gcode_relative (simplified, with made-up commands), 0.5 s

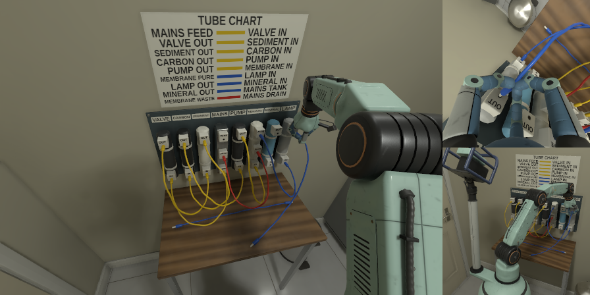R 610 -228 1153, 25 -18 -95, -16 96 -22, 0, tips 0 -11 132, 3 3 133, -6 5 132. Base. Head -8 36. Camera 59 197 1547, 80 -11 -59, -14 -99 0

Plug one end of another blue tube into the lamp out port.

G91 G1 X18.4 Y0.2 Z-0.3 A0.0 B0.0 C0.0 S35.3
